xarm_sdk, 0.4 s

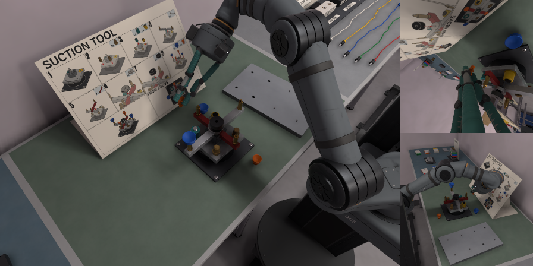R 233 -532 129, 75 2 -66, -66 -2 -75, 18. Camera 550 -136 675, -41 -41 -82, -71 70 0
arm.set_servo_cartesian([232.5, -532.4, 129.0, -131.2, -0.2, -88.3])
arm.set_gripper_position(120)

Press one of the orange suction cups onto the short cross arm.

arm.set_servo_cartesian([224.7, -501.0, 184.1, -131.0, 0.3, -96.4])
arm.set_gripper_position(0)
